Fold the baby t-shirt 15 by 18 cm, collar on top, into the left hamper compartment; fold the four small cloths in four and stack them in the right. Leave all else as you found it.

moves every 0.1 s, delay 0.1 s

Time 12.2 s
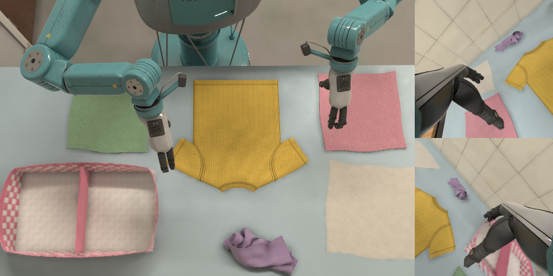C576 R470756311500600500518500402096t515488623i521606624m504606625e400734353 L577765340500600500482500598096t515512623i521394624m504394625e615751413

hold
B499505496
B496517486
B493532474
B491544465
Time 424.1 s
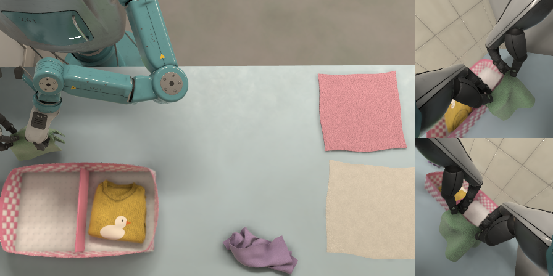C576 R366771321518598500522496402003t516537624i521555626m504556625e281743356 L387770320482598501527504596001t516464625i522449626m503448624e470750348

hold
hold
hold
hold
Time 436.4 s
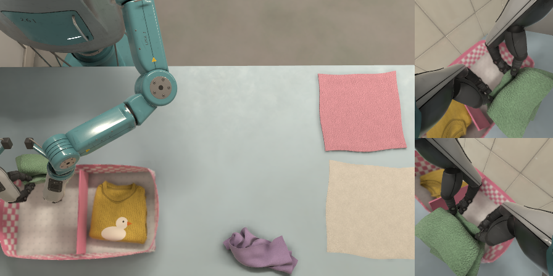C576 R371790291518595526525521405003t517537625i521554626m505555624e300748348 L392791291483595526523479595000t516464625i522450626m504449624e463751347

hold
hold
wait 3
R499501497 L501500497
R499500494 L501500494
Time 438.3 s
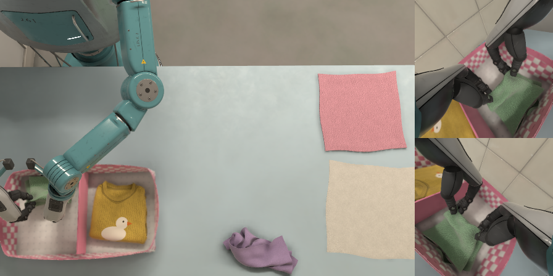C576 R371796277517595525525520405003t517537625i521554626m505555624e310747344 L392795277482595524524480595000t516464625i522450626m504449624e454750344

R499510488497500500500 L500511488497500500500
R499510488497500500500 L500511488496500500500
R500509488496500500500 L501509488496500500500
R500507489495500500500 L501508489496500499500
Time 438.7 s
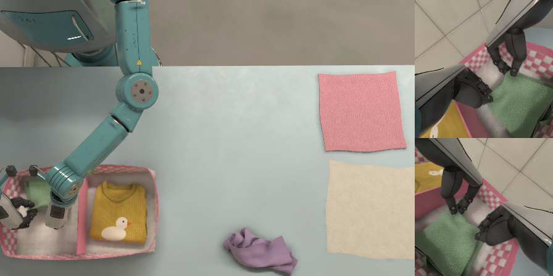C576 R371800272518596521525516404003t517537625i521554626m505555625e313748344 L392800272482596520524485596000t516464625i522450626m504449624e451750344

R500506488495500500500 L501506488495500499500
R500505486495500500500 L501505487495499500500
R500504485494499500500 L501505486494499500500
R500503485494499500500 L500504485494499500500
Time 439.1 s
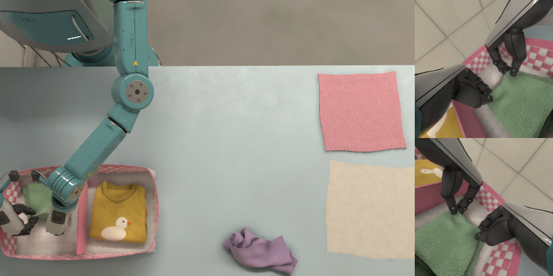C576 R371802267518597515525510404003t517537625i521554626m505555625e316749344 L392802268482597514524490597000t516464625i522449626m504449624e448750344

R499503486494499500500 L500503486494499500500
R499503487494499500500 L501502488494499500500
R500502490495499500500 L501502491495499499500
R500502493497499500500 L501503494497499499500
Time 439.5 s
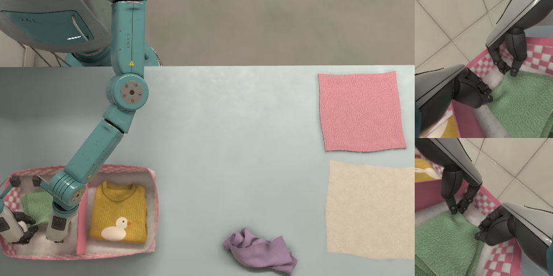C576 R371803261518598507527502404003t517537625i521554626m505555625e319749343 L392803262482598506522498597000t516464625i522449626m504449624e445750344

R499501496 L500501496498500500500
R500500498499500500500
R500500500
Rt502533485
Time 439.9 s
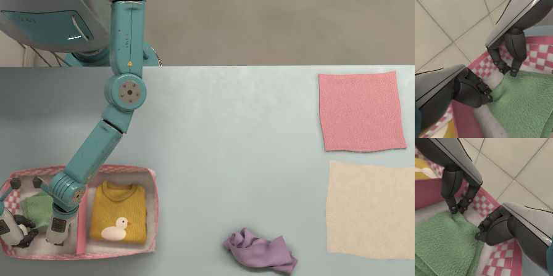C576 R371803259518598504527499404003t517537625i521554626m505556625e321749343 L392803260482598503522501598000t516464625i522449626m504448624e444750344

hold
hold
R500497501 L501498501
R500494503 L500494503
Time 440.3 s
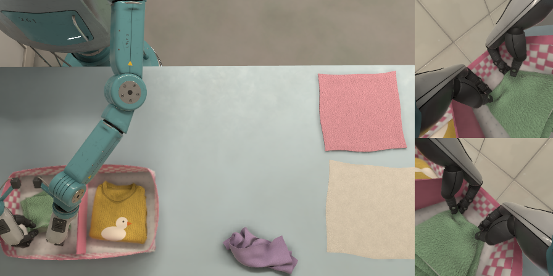C576 R371803260518598504527499404003t517538625i521555626m505556625e320749343 L392803260482598503522501598000t516464625i522449626m504448624e445750344

R500488505499501500500e486496499 L500489505499500500500
R499484507498502500500 L500484507498501500500
R500479508498501500500 L500480508
R500477510498501500500 L500478509499501500500e516494499
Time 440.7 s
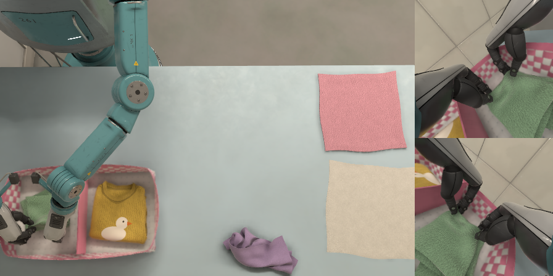C576 R371797262518598502526497403003t517538625i521555626m505556625e313748344 L392797263482598501522503597000t516464625i522449626m504448624e450750344

R500476511 L500477510
R500477511 L500476511499501500500
R500476511 L500476511
R500475513 L500475512
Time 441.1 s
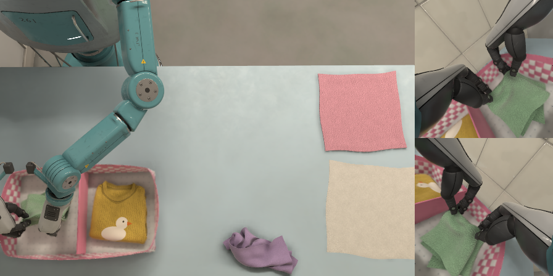C576 R371788266518598500525496403003t517538625i521555626m505556625e308746344 L392788267482598500523505597000t516464625i522449626m504448624e455748344

R500473514500500499500 L499473514501500501500
R500471516 L499471516
R500471517501500499500e487488501 L499471518501500501500
R500472519501500498500e487487501 L500472519501500501500
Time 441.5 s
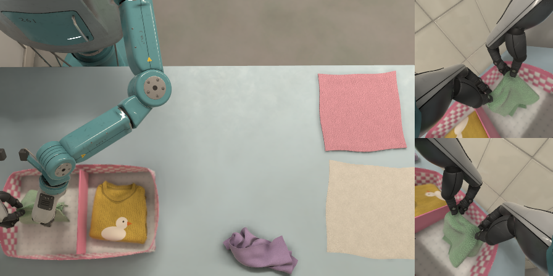C576 R371775273519598500525496403003t517538625i521555626m505556625e302741345 L392775274481598500523504597000t516464625i522449626m504448624e461745344

R501475520 L500474520501500502500
R500476521 L500477521
R501479524501500499500 L500480523501501501500e512493501
R503481526501500498500 L501481525501501502500
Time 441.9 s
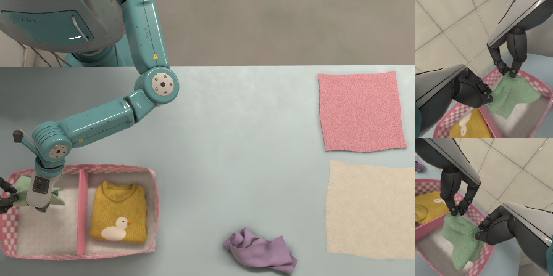C576 R372764283521598501524496403003t517538625i521555626m505556625e296738346 L392765283479598501523504597000t516464625i522449626m504448624e466742344

R504483528501499498500 L503483529501500502500
R506485530501499498500 L505485530
R507488530 L506489530501500501500
R507492529501500499500 L506493530
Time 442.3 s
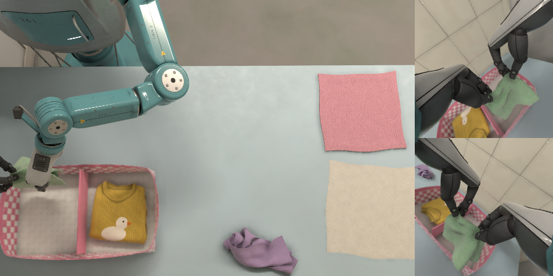C576 R374758294524597501525495403003t517538625i521555626m505556625e294737347 L393759294477597501523505597000t516464625i522449626m504448624e471742345

R508498529 L507498529501500501500
R509504529 L508503529
R511508530e500503501 L509508530
R512511531 L511511530
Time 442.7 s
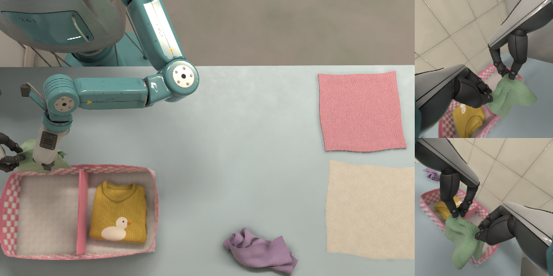C576 R378759308524597502525496403003t517538625i521555626m505556625e293738348 L397759308475597501523504597000t516464625i522449626m504448624e479745350

R512512530 L511512529
R512514528500500499500 L511513528
R511513525 L510513525e518506513
R509512521501500500500 L509512521e515504511
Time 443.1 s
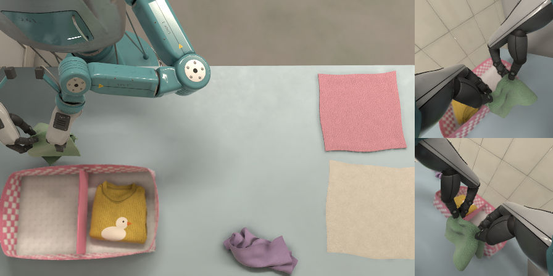C576 R383764320525597502524495403003t517538625i521555626m505556625e295742348 L402764320475597501523504597000t516464625i522449626m504448624e486748355

R507508515 L507509516
R505506510 L505506510
R503503505 L502503505500500501500
hold
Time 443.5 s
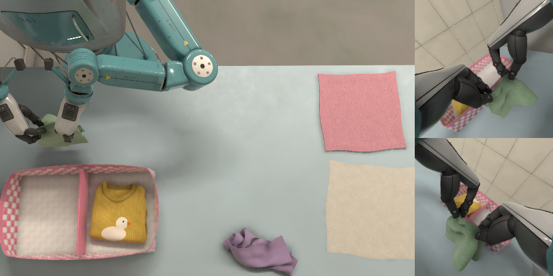C576 R385767325525597502524496403003t517538625i521555626m505556625e297744347 L404767325475597502523504597000t516464625i522449626m504448624e489749358

L500500500500501500500
hold
hold
hold
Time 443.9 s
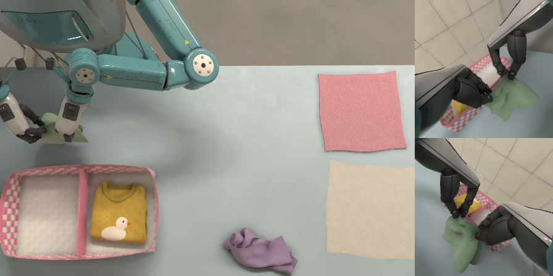C576 R385767325525597502524496403003t517538625i521555626m505556625e297744347 L404767325475597502524504597000t516464625i522449626m504448624e490749358

hold
hold
hold
hold
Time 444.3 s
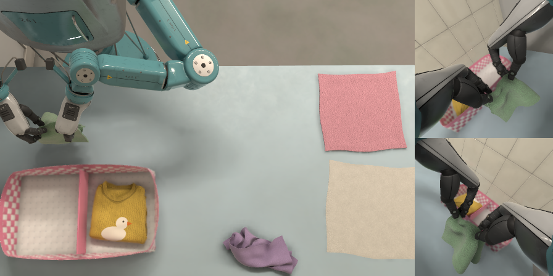C576 R385767325525597502524496403003t517538625i521555626m505556625e297744347 L404767325475597502524504597000t516464625i522449626m504448624e490749358

hold
hold
hold
hold
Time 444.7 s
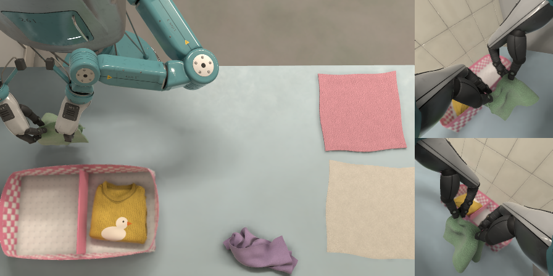C576 R385767325525597502524496403003t517538625i521555626m505556625e297744347 L404767325475597502524504597000t516464625i522449626m504448624e490749358

hold
hold
hold
hold
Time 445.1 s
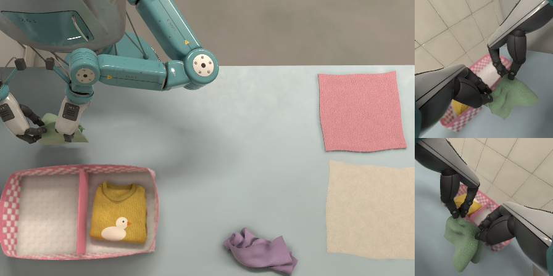C576 R385767325525597502524496403003t517538625i521555626m505556625e297744347 L404767325475597502524504597000t516464625i522449626m504448624e490749358

hold
hold
hold
hold
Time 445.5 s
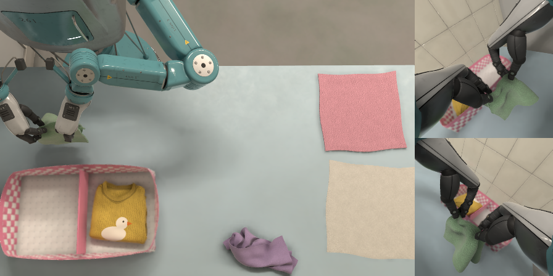C576 R385767325525597502524496403003t517538625i521555626m505556625e297744347 L404767325475597502524504597000t516464625i522449626m504448624e490749358

hold
hold
hold
hold
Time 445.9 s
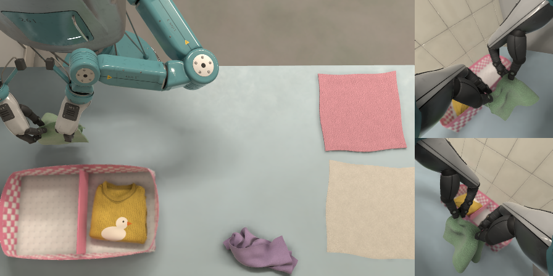C576 R385767325525597502524496403003t517538625i521555626m505556625e297744347 L404767325475597502524504597000t516464625i522449626m504448624e490749358

hold
hold
hold
hold
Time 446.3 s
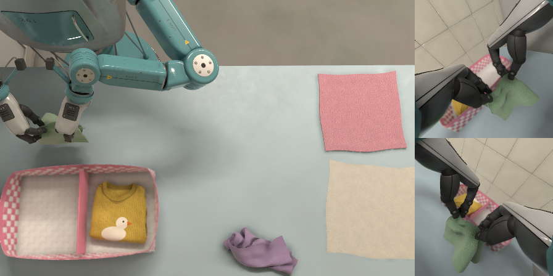C576 R385767325525597502524496403003t517538625i521555626m505556625e297744347 L404767325475597502524504597000t516464625i522449626m504448624e490749358

hold
B498501500
B489503500
B475506501
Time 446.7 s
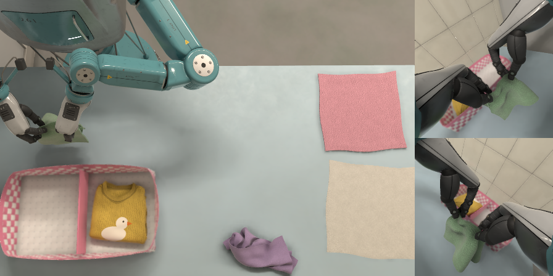C576 R386767326525597503524497403003t517538625i521555626m505556625e297744349 L405767326475597502524504597000t516464625i522449626m504448624e490749360

B463508502
B458510502
B463509501
B477505501
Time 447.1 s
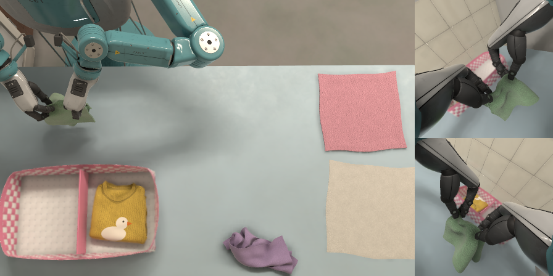C576 R390767342525597502525496403003t517538625i521555626m505556625e301744362 L409767343475597502523504597000t516464625i522449626m504448624e493749374

hold
hold
hold
hold
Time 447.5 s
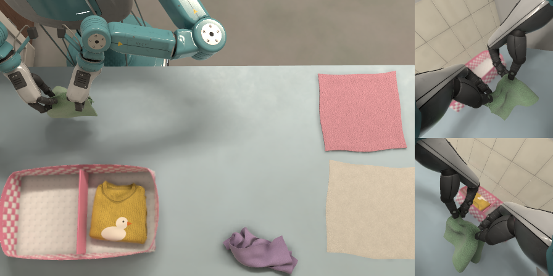C576 R391767345525597503525496403003t517538625i521555626m505556625e302744367 L409767346475597502523504597000t516464625i522449626m504448624e495749380

hold
hold
hold
hold
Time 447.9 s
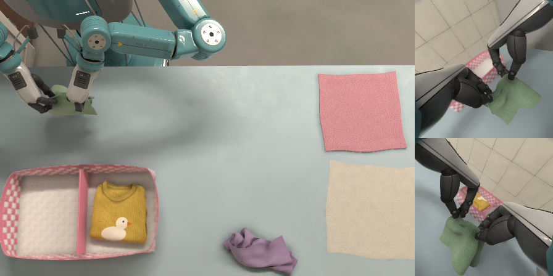C576 R391767345525597503525496403003t517538625i521555626m505556625e302744367 L409767346475597502523504597000t516464625i522449626m504448624e495749380

hold
hold
hold
R500502500 L500502500
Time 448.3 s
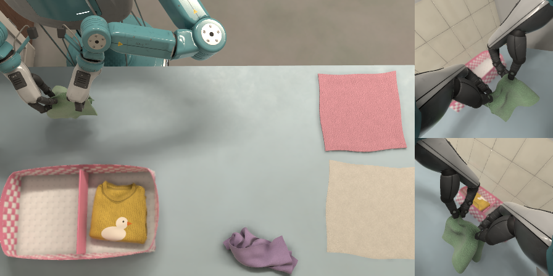C576 R391767345525597503525496403003t517538625i521555626m505556625e302744367 L409767346475597502523504597000t516464625i522449626m504448624e495749380

R500506500500500501500 L500505500500500499500
R499510500499500502500 L501510499500500498500
R499513499499500502500 L501514499499500498500
R499516499499500502500 L501516499499500498500
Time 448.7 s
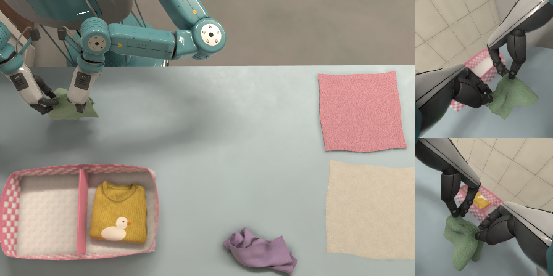C576 R390771345523597502525496403003t517538625i521555626m505556625e302745368 L410771346477597501523504597000t516464625i522449626m504448624e495751380

R500518499499500502500 L501517498499500497500
R500517499499500502500 L501517497
R499516499 L500516498500500498500
R499515498500501501500 L501515498
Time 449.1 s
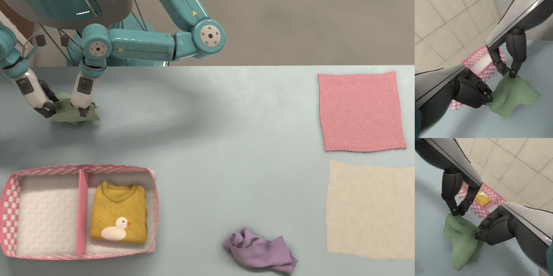C576 R390777345520598501525496403003t517538625i521555626m505556625e302748369 L410777345480598501523504597000t516464625i522449626m504448624e495753382

R499514497501501501500 L500514497501500499500
R500513496502500501500 L501513495
R500513494 L500512494502500499500
R500513493502500501500 L500513494
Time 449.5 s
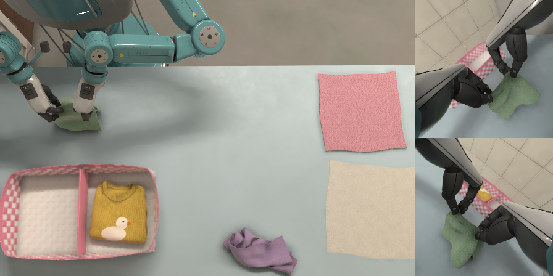C576 R390783343519598503525498403003t517538625i521555626m505556625e302751370 L410783343481598502523503597000t516464625i522449626m504448624e494756383

R500512493502500501500 L500513493502500500500
R500512493e500500500 L501513493502500500500
R500513492501500500500 L501512493
R499513491 L500513492
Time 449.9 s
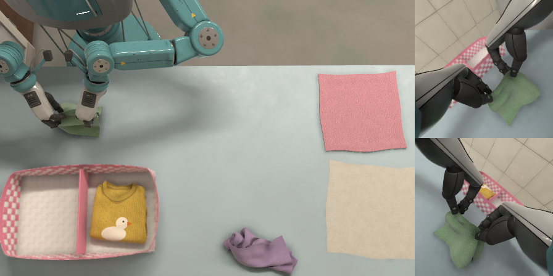C576 R390789340518598505525501403003t517538625i521554626m505556625e302752370 L410789340482598505523499597000t516464625i522449626m504448624e494758384

R500514491 L500514491
R500515490 L500515489
R500515488 L501515488
R500515488 L501515488
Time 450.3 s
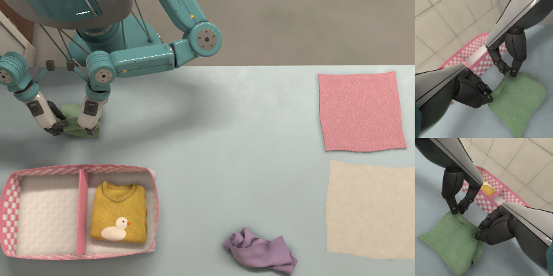C576 R390795336518598506525501403003t517538625i521554626m505556625e303754371 L410795336482598505523499597000t516464625i522449626m504448624e493760384

R500515488 L500515488
R500513489 L500514489e497500498
R500511491 L500511491e498499498
R500508493 L501507493e498501499
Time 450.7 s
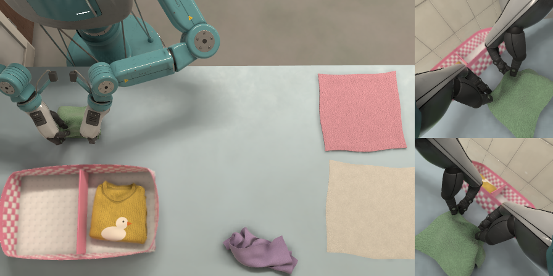C576 R390801331518598506525501403003t517538625i521554626m505556625e304756372 L410801331482598505523499597000t516464625i522449626m504448624e491761384

R500506495 L500506496
L500503498
hold
hold
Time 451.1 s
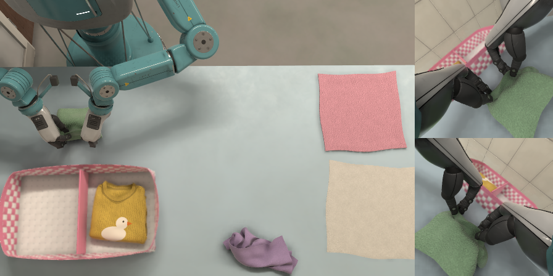C576 R390803330518598505525501403003t517538625i521554626m505556625e304757372 L410803330482598505523499597000t516464625i522449626m504448624e491761384

hold
hold
R499501500
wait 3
R500499501 L500499501
R500497503499500500500 L500497503
R500495505498500500500 L501494505499500500500
R500493508498500500500 L501493507498501500500
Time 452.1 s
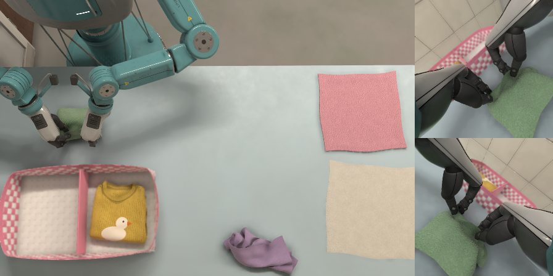C576 R390802330518598504525500403003t517538625i521554626m505556625e304757372 L410802331482598505523500597000t516464625i522449626m504448624e491761384

R500493510498500500500 L500493509498501500500
R500493510498500500500 L500492510498500500500
R500494510498500500500 L500493510498500500500
R500495510498500500500 L500496510498500499500
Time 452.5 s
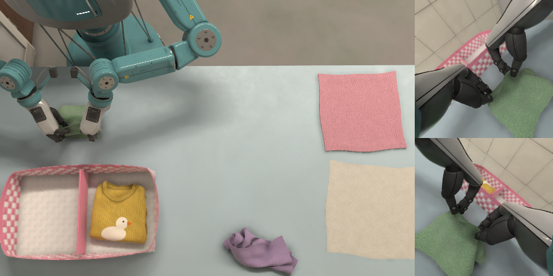C576 R390799334518598501525497403003t517538625i521555626m505556625e303757373 L411799334482598502524503597000t516464625i522449626m504448624e493761385

R500498510 L500498510
R500500510499500501500e498499501 L500500510499500500500
R500501509498500501500e498499501 L500501510
R500501509 L500501510498500500500
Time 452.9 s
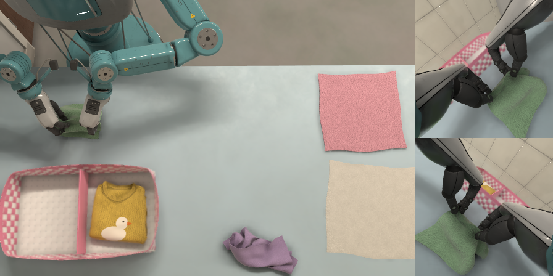C576 R390798338518598499525495403003t517538625i521555626m505556625e302757373 L411798338482598499524505597000t516464625i522449626m504448624e494762387

R499502510499500500500 L500502510
R499502510 L500502510499500500500
R500502510499500500500 L500502510
R500502510 L500503509
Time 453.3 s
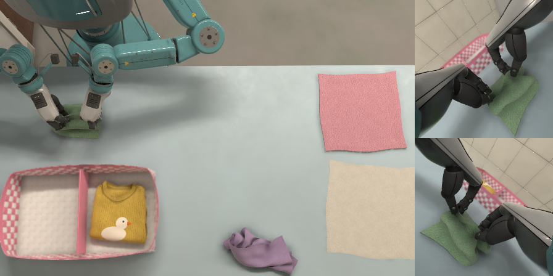C576 R390799342518598498525493403002t517538625i521555626m505556625e302759374 L411799342482598498524507597000t516464625i522449626m504448624e495763389

R500504510 L500504509
R500506509501500500500 L500506510
R500508509502500500500 L501508510501500500500
R500509509502500500500 L500509509502500500500
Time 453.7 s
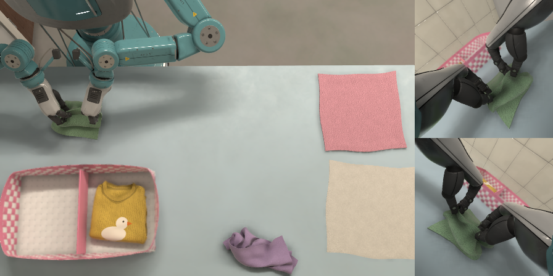C576 R390801347518598498525493403002t517538625i521555626m505556625e301761376 L411801347482598498524507597000t516464625i522449626m504448624e496765391

R499508507502500500500 L500508507502500500500
R499506505 L500506505502500500500
hold
R500502501
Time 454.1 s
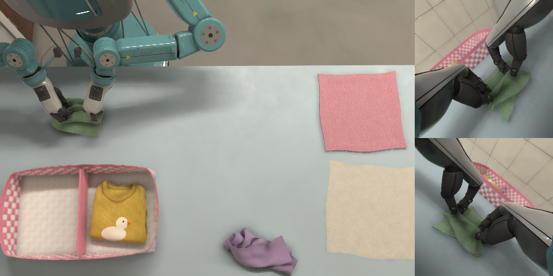C576 R390804349518598500525495403002t517538625i521555626m505556625e301763377 L411804350482598500524504597000t516464625i522449626m504448624e496766393

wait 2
Rt502532485i498477489 Lt503467485
Rt501522490i499485493m500496497 Lt502477490i497514493m501501498
Rt499502497i500504499m500506499 Lt500497497i499494500m501490500
Rt498487499i500512499m500513500 Lt499512500i500483500m500484501
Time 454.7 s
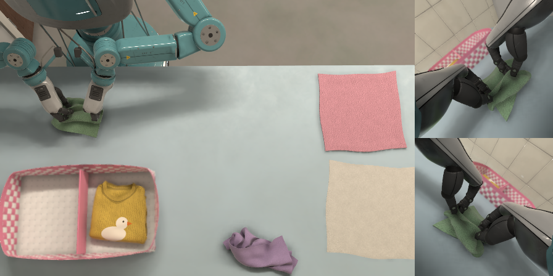C576 R390804350518598500525495403005t517537624i522556626m505558625e301763377 L411804350482598501524504597002t515463624i520447626m504445624e496766393

Rt498485500i499515499m500513501 Lt500515500i501483500m500485501
Rt498484501i499514499m499512501 Lt500515501i500484499m500489501
Rt499488500m499508500 Lt500506500i500493499m500495500
Ri500502500 Li500498499
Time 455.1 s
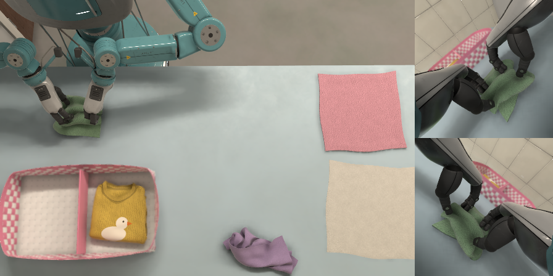C576 R390804350518598500525496403036t515522624i520572625m504572625e301763377 L411804350482598501524504597033t515477624i521429625m504430625e496766393

Ri501499501 Li500501500
Rt501507500i500499500m500499500
R500499500t502519497i500493498m500495499 L500499500
Rt503529493i500487496m501491498 Lt500497500
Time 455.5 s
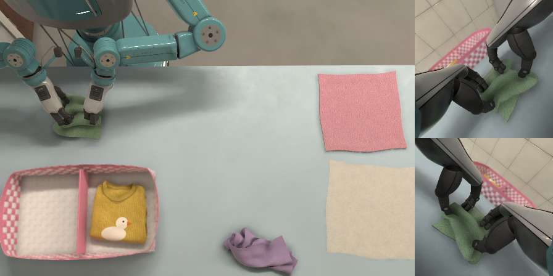C576 R390804350518598500525496403035t515522624i521571625m504573625e301763377 L411804350482598501524504597033t515477624i521429625m504429625e496766393

R500498500t503528491i500485496m501491498 L500498500t500492499i500503500m500502500
R500497500t501514496i500492499 L500497500t501489498i500506499m500503499
R499496500t499501501i500498501m500498501 L500495500t500502500i500499500m500500501
R499494500t499497502i500500501 L501494500i500498500m500499500
